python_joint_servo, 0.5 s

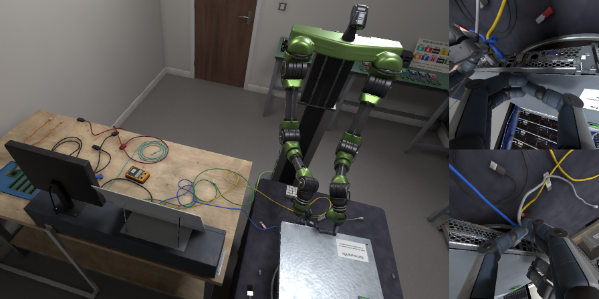R joints -19 29 68 -14 -70 -109, 670 10 920, 4 43 -90, -74 62 27, 0, tips 0 -6 145, 12 4 147, -12 6 146. L joints -13 24 75 -26 -67 -81, 725 79 942, 45 -39 -81, 39 90 -22, 0, tips 0 5 129, 12 -4 127, -12 -3 130. Torso joints 704. Base. Camera 1466 -332 2107, -70 -11 -70, -24 97 8
right.servo_j([-0.327, 0.508, 1.180, -0.247, -1.215, -1.909])
right.gripper.move(0.000)
right.move_thumb(0.000, -0.006, 0.145)
right.move_index(0.012, 0.004, 0.147)
right.move_middle(-0.012, 0.006, 0.146)
left.servo_j([-0.221, 0.420, 1.311, -0.447, -1.174, -1.422])
left.gripper.move(0.000)
left.move_thumb(0.000, 0.005, 0.129)
left.move_index(0.012, -0.004, 0.127)
left.move_middle(-0.012, -0.003, 0.130)
torso.move(0.704)
base.move(0.000, 0.000, 0.000)

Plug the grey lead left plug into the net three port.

right.servo_j([-0.283, 0.506, 1.168, -0.137, -1.159, -1.926])
right.move_thumb(0.000, 0.013, 0.134)
right.move_index(0.012, -0.014, 0.138)
right.move_middle(-0.012, -0.010, 0.138)
left.servo_j([-0.217, 0.417, 1.293, -0.447, -1.161, -1.417])
left.move_index(0.012, -0.004, 0.130)
left.move_middle(-0.012, -0.002, 0.130)
